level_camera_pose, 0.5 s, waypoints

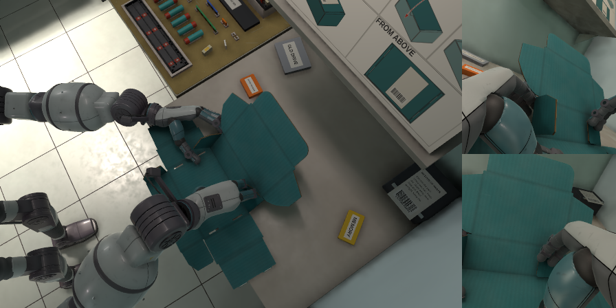R -83 877 204, -6 96 26, 98 0 21, 98, tips 21 -2 153, 30 114 155, 6 118 155. L -118 915 345, 58 38 -72, -81 27 -51, 76, tips 34 -12 153, 28 -109 155, 6 -108 154. Base. Camera 934, -6 94 33, 100 6 0
R479719301494596526598500521098t500500500i500500500m500500500 L471729336558538428419527449076t500500500i500500500m500500500 B500500500

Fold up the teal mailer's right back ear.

R476710283495597525598501518101i500506499 L471730336558539429419530450079t487504500i502501500
